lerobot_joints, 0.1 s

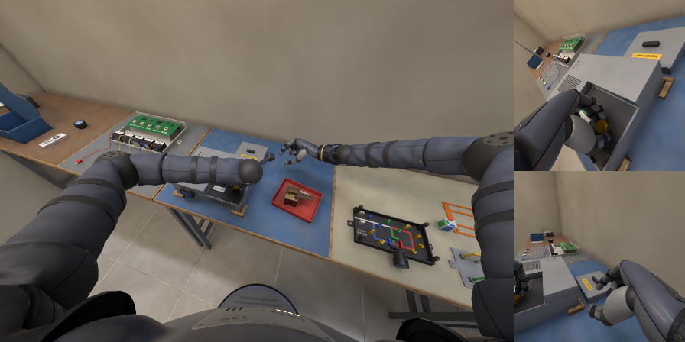R joints 92 34 -134 78 52 28 80, 618 -70 135, -7 71 -70, 83 43 36, 16, tips 15 25 125, 15 69 126, 7 43 74, -10 40 66, -21 39 60. L joints 71 25 -95 106 41 -106 128, 499 113 81, 0 0 -100, -68 -74 0, 22, tips 15 -26 124, 24 -64 125, 6 -63 125, -10 -40 66, -21 -39 60. Torso joints 774. Base. Head 4 50. Camera 127 6 631, 64 5 -77, 7 -100 0
{"right_j1.pos": 92.4, "right_j2.pos": 33.6, "right_j3.pos": -133.6, "right_j4.pos": 77.7, "right_j5.pos": 52.3, "right_j6.pos": 28.4, "right_j7.pos": 80.0, "right_grip.pos": 17, "right_thumb_x.pos": 15.1, "right_thumb_y.pos": 25.2, "right_thumb_z.pos": 124.7, "right_index_x.pos": 15.4, "right_index_y.pos": 68.9, "right_index_z.pos": 125.8, "right_middle_x.pos": 6.5, "right_middle_y.pos": 43.4, "right_middle_z.pos": 74.0, "right_ring_x.pos": -9.8, "right_ring_y.pos": 40.0, "right_ring_z.pos": 65.9, "right_little_x.pos": -21.0, "right_little_y.pos": 38.7, "right_little_z.pos": 59.7, "left_j1.pos": 70.7, "left_j2.pos": 25.3, "left_j3.pos": -94.6, "left_j4.pos": 105.9, "left_j5.pos": 40.8, "left_j6.pos": -106.5, "left_j7.pos": 127.6, "left_grip.pos": 23, "left_thumb_x.pos": 14.7, "left_thumb_y.pos": -25.9, "left_thumb_z.pos": 124.2, "left_index_x.pos": 23.6, "left_index_y.pos": -63.5, "left_index_z.pos": 125.1, "left_middle_x.pos": 6.2, "left_middle_y.pos": -62.7, "left_middle_z.pos": 125.2, "left_ring_x.pos": -9.7, "left_ring_y.pos": -40.2, "left_ring_z.pos": 65.8, "left_little_x.pos": -21.1, "left_little_y.pos": -38.7, "left_little_z.pos": 59.8, "t1.pos": 774.4, "forward.pos": 0.0, "left.pos": 0.0, "turn_left.pos": 0.0, "pan.pos": 4.2, "tilt.pos": 50.2}

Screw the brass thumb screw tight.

{"right_j1.pos": 92.4, "right_j2.pos": 33.5, "right_j3.pos": -133.6, "right_j4.pos": 77.7, "right_j5.pos": 52.3, "right_j6.pos": 28.4, "right_j7.pos": 80.1, "right_grip.pos": 17, "right_thumb_x.pos": 15.3, "right_thumb_y.pos": 25.4, "right_thumb_z.pos": 124.7, "right_index_x.pos": 15.3, "right_index_y.pos": 68.6, "right_index_z.pos": 125.8, "right_middle_x.pos": 6.5, "right_middle_y.pos": 43.5, "right_middle_z.pos": 74.2, "right_ring_x.pos": -9.8, "right_ring_y.pos": 39.9, "right_ring_z.pos": 65.7, "right_little_x.pos": -20.7, "right_little_y.pos": 38.7, "right_little_z.pos": 59.7, "left_j1.pos": 70.8, "left_j2.pos": 25.5, "left_j3.pos": -94.8, "left_j4.pos": 106.1, "left_j5.pos": 40.6, "left_j6.pos": -106.0, "left_j7.pos": 127.1, "left_grip.pos": 4, "left_thumb_x.pos": 15.6, "left_thumb_y.pos": -38.7, "left_thumb_z.pos": 121.7, "left_index_x.pos": 22.7, "left_index_y.pos": -59.3, "left_index_z.pos": 124.2, "left_middle_x.pos": 6.3, "left_middle_y.pos": -58.0, "left_middle_z.pos": 123.2, "left_ring_x.pos": -9.7, "left_ring_y.pos": -40.2, "left_ring_z.pos": 62.8, "left_little_x.pos": -20.6, "left_little_y.pos": -38.7, "left_little_z.pos": 56.7, "t1.pos": 774.4, "forward.pos": 0.1, "left.pos": 0.0, "turn_left.pos": 0.0, "pan.pos": 4.2, "tilt.pos": 50.2}
